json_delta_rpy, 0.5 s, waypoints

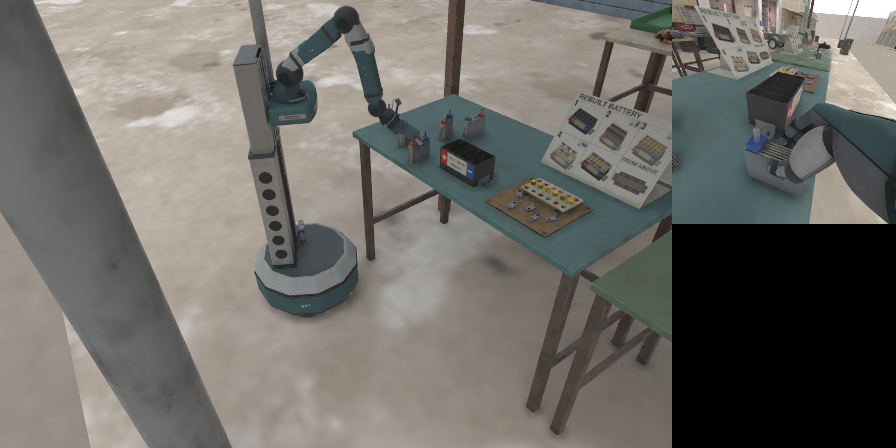R 579 -155 924, 47 31 -82, 54 -84 0, 22, tips 14 26 124, 20 63 125, 4 64 125. Base. Camera 293 -1965 1919, -4 79 -61, 100 -1 -9

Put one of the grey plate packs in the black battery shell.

{"arm": {"position": {"x": -0.5, "y": -0.6, "z": 8.0}, "rotation": {"roll": -0.1, "pitch": -0.2, "yaw": -0.1}, "grip": 0.08, "thumb": {"thumb_x": 3.9, "thumb_y": 26.8, "thumb_z": -9.6}, "index": {"index_x": -0.2, "index_y": -17.2, "index_z": -6.6}, "middle": {"middle_x": 1.2, "middle_y": -11.9, "middle_z": -4.0}}, "base": {"forward": 0.0, "left": 0.0, "turn_left": 0.1}}
